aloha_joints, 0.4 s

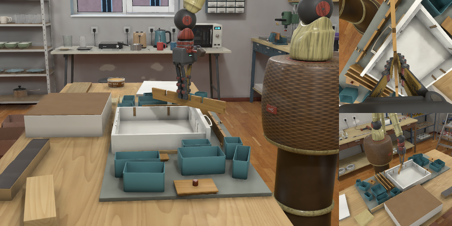R joints 16 18 36 100 -1 27 51, 507 -140 177, -1 -1 -100, 92 40 -2, 9. Torso joints 364. Base. Camera 1141 1201 509, -38 -89 -27, -92 39 0
[0.283, 0.310, 0.625, 1.742, -0.018, 0.472, 0.890, 0.07, 0.364, 0.000, 0.000, 0.000]

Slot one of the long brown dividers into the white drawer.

[0.287, 0.367, 0.616, 1.678, -0.013, 0.489, 1.196, 0.00, 0.364, 0.000, 0.000, 0.000]
